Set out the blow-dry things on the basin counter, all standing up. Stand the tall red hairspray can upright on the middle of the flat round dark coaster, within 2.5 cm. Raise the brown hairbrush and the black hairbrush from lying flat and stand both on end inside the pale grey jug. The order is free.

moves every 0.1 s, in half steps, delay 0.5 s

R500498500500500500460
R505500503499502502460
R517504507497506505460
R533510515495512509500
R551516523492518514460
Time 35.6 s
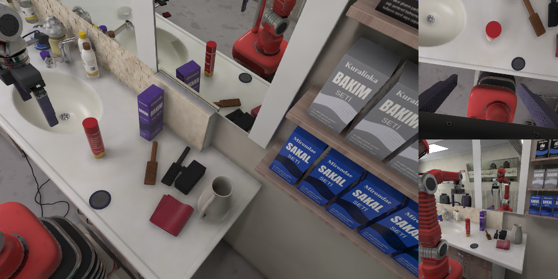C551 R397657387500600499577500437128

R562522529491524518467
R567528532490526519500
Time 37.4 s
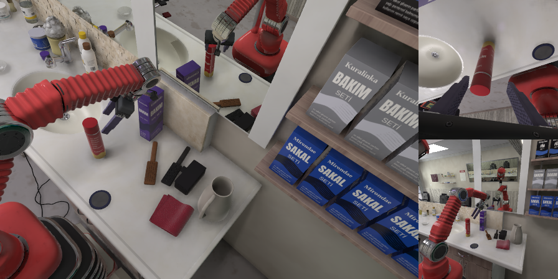C551 R432695412444583494515503401080

hold
hold
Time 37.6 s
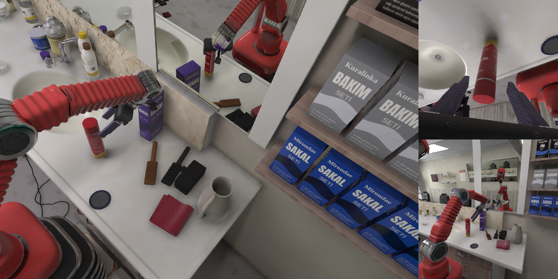C551 R429701413439579496508501400080

hold
hold
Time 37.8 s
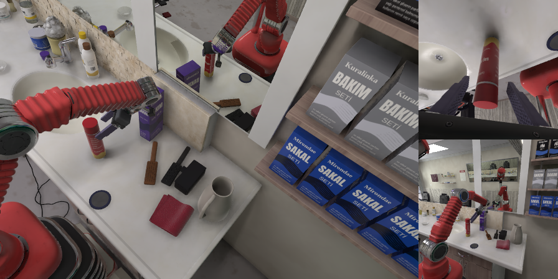C551 R426705413436577498502499400080

hold
R498496499
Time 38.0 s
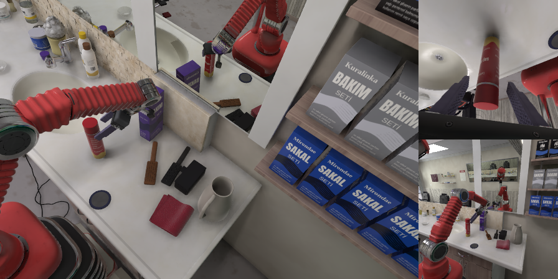C551 R425706413435576498501499400080

R498494499
hold
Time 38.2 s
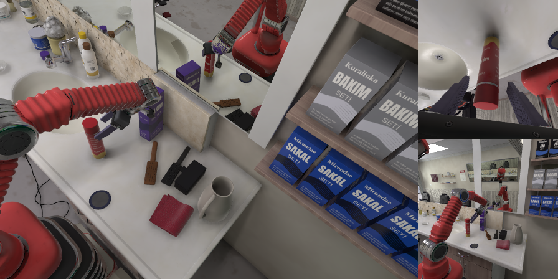C551 R425706413435576498501499400080

hold
R498500499
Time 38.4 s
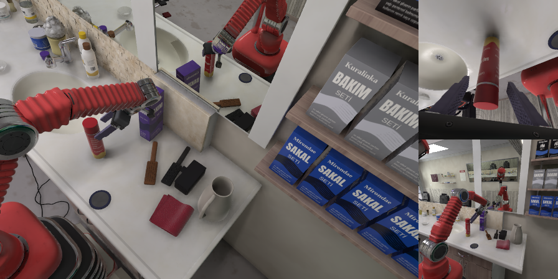C551 R425706413435576498501499400080

R494506499
R488514498
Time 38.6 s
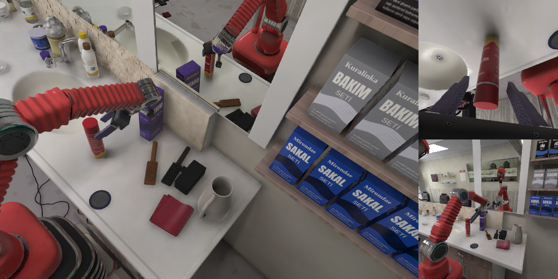C551 R425706413435576498501499400080

R480524499
R474534497
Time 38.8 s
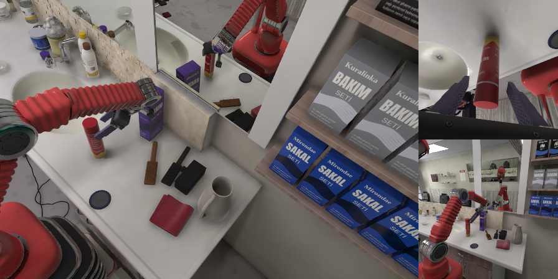C551 R425705413435576498501499400080

R470536497
R470534497
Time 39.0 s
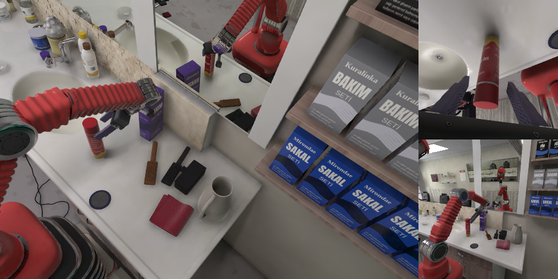C551 R425706413435576498501499400080

R473530499501500498500
R475528500501500498460
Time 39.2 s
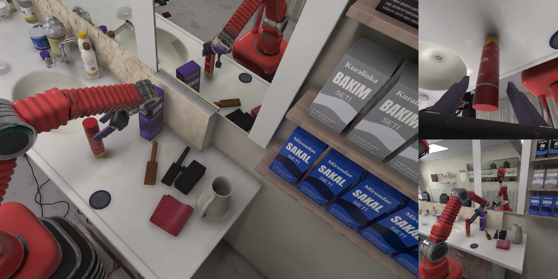C551 R423708413435576498501499400080

R480520499500500500460
R488512498500500500460
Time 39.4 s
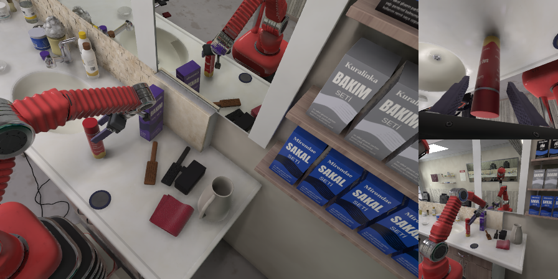C551 R420712413435576498501499400080

R494504499
hold
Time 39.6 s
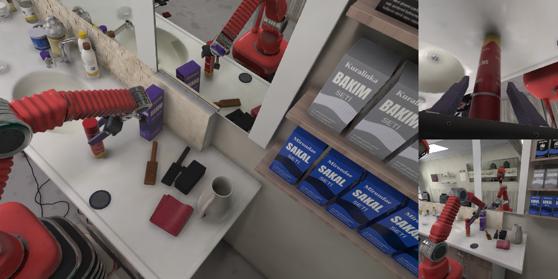C551 R417716412435576498501499400080

R500498500500500500460
R500496500500500500460
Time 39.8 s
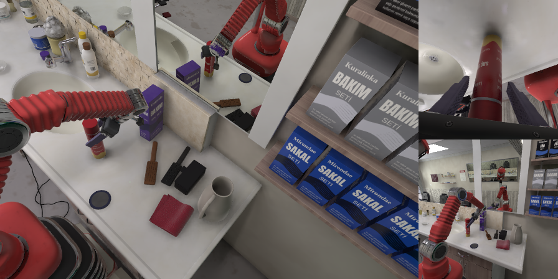C551 R414719413436576498501499400080

R500498500500500500460
R500498500500502500490
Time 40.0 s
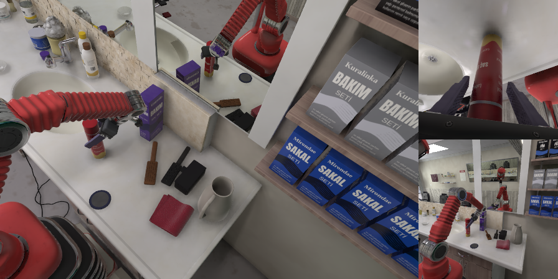C551 R413720412435576498501499400075

R500498500500500500490
R501498498500500500490
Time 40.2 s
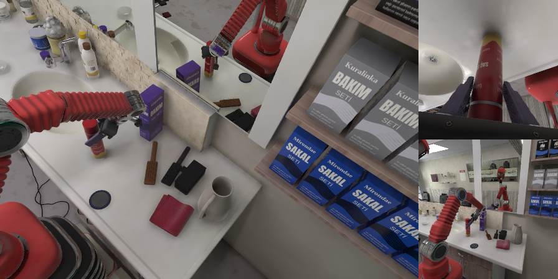C551 R413720413436576498501499400057

hold
hold
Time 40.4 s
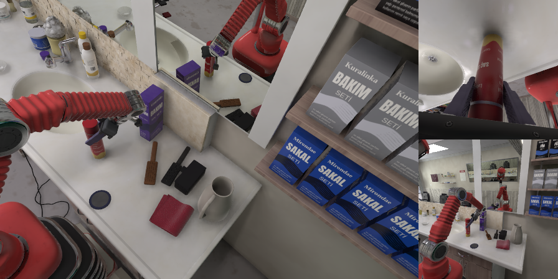C551 R413720413436576498501499400053

hold
R500488500
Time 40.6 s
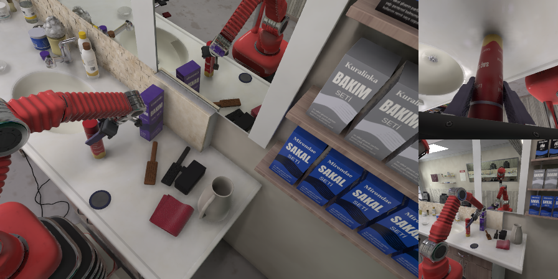C551 R413720413435576499501499400053

R501476498
R502454492500498500500
